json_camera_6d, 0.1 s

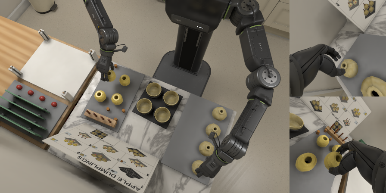R -179 -113 1031, 5 37 93, -40 86 -32, 50, tips 13 8 105, 20 71 106, 5 71 105, -8 34 50, -18 33 45. L 247 300 872, 5 37 93, 71 -66 22, 33, tips 12 -16 105, 20 -62 105, 5 -62 105, -8 -34 56, -18 -33 51. Base. Camera 1017, -5 -37 -93
{"right": {"position": [-0.179, -0.113, 1.031], "rotation": [0.914, 0.356, -0.193, -0.402, 0.857, -0.322], "gripper": 0.050, "thumb": [0.013, 0.008, 0.105], "index": [0.020, 0.071, 0.106], "middle": [0.005, 0.071, 0.105], "ring": [-0.008, 0.034, 0.050], "little": [-0.018, 0.033, 0.045]}, "left": {"position": [0.247, 0.300, 0.872], "rotation": [-0.699, -0.650, 0.299, 0.713, -0.664, 0.224], "gripper": 0.033, "thumb": [0.012, -0.016, 0.105], "index": [0.020, -0.062, 0.105], "middle": [0.005, -0.062, 0.105], "ring": [-0.008, -0.034, 0.056], "little": [-0.018, -0.033, 0.051]}, "base": [0.000, 0.000, 0.000]}

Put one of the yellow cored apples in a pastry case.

{"right": {"position": [-0.118, -0.096, 1.015], "rotation": [0.938, 0.302, -0.173, -0.344, 0.879, -0.331], "gripper": 0.035, "thumb": [0.013, 0.019, 0.104], "index": [0.019, 0.067, 0.106], "middle": [0.005, 0.064, 0.104], "ring": [-0.008, 0.034, 0.048], "little": [-0.017, 0.033, 0.044]}, "left": {"position": [0.247, 0.301, 0.872], "rotation": [-0.699, -0.650, 0.298, 0.713, -0.664, 0.224], "gripper": 0.033, "thumb": [0.012, -0.017, 0.104], "index": [0.020, -0.062, 0.105], "middle": [0.006, -0.062, 0.105], "ring": [-0.008, -0.034, 0.055], "little": [-0.018, -0.033, 0.051]}, "base": [0.000, 0.000, 0.000]}
